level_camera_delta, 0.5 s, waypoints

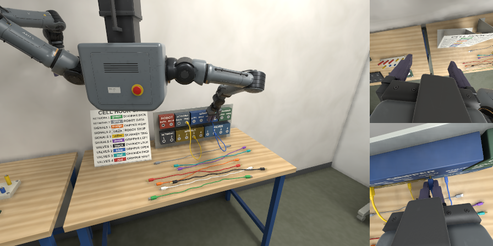R 185 503 1308, -17 86 49, 95 0 32, 13. L -681 142 1104, 2 99 10, 100 -2 0, 94. Base. Camera 714, 0 38 93, 100 0 0

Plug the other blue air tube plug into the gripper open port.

R493499518497500499487 L499499501 B500500500
